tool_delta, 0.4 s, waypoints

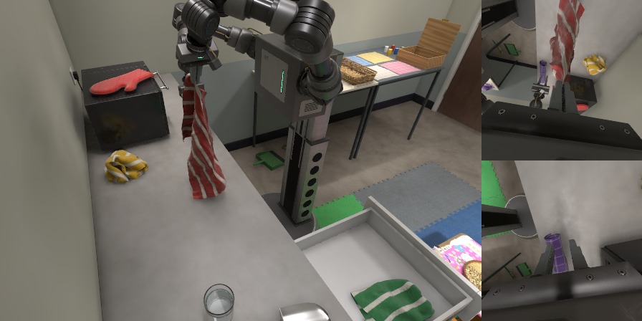R -216 657 1201, 7 98 -16, -90 0 -43, 30. L -142 357 854, -20 90 38, -90 -2 -44, 3. Camera 1739, 0 63 78, 100 0 0

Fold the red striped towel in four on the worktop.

R501500500 L477489492502497500497
